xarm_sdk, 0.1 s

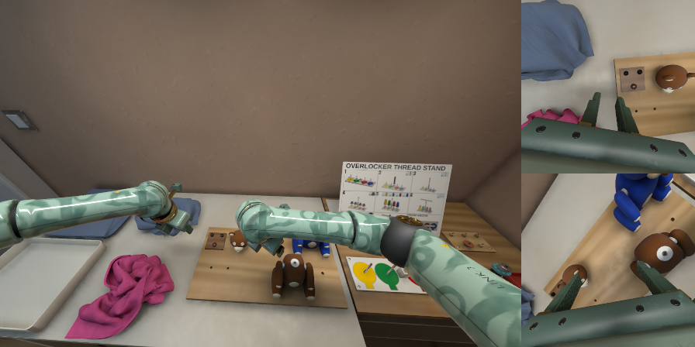R 441 2 146, 31 -11 -94, -59 -81 -9, 99. L 486 281 136, 25 -9 -97, -32 -95 0, 27. Base. Camera 142 4 657, 79 4 -62, 5 -100 0
right.set_servo_cartesian([441.4, 1.5, 145.9, -174.3, -18.4, -37.8])
right.set_gripper_position(763)
left.set_servo_cartesian([485.9, 281.1, 135.9, 179.8, -15.2, -18.4])
left.set_gripper_position(212)
base.move(0.0, 0.0, 0.0)

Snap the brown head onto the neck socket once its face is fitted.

right.set_servo_cartesian([449.4, 18.9, 145.3, -175.2, -21.5, -28.5])
left.set_servo_cartesian([485.9, 281.0, 135.9, 179.7, -15.2, -18.4])
